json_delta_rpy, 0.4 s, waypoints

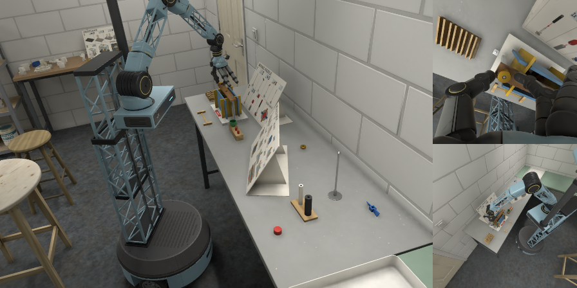R 342 642 181, 3 -2 -100, 80 -60 3, 38, tips 0 -32 176, 30 123 158, 0 30 178, -30 119 162. Base. Camera 855 -1483 1034, -23 82 -52, 97 21 -11

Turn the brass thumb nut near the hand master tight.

{"arm": {"position": {"x": 0.1, "y": -0.2, "z": 0.0}, "rotation": {"roll": 0.1, "pitch": 0.2, "yaw": 0.0}, "grip": 0.21, "thumb": {"thumb_x": 0.0, "thumb_y": 4.0, "thumb_z": 0.0}, "index": {"index_x": 0.0, "index_y": 1.8, "index_z": -1.2}, "middle": {"middle_x": 0.0, "middle_y": -3.7, "middle_z": 0.4}, "ring": {"ring_x": 0.0, "ring_y": 5.2, "ring_z": -5.3}}, "base": {"forward": 0.0, "left": 0.1, "turn_left": 0.0}}
